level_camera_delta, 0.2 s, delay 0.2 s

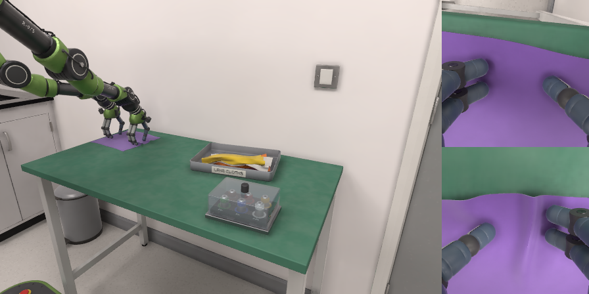R -396 453 1323, -1 100 -1, -49 -1 -87, 45, tips 0 -27 143, 12 35 146, -12 34 146. L -556 452 1425, 0 100 0, 48 1 88, 49, tips 0 34 145, 12 -32 146, -12 -32 146. Base. Camera 469, 0 35 94, 100 0 0

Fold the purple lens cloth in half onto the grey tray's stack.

R500504500501500500502t500494502i500497501m500498501 L499505498499500501483t500491499i500507499m500507500 B500500500
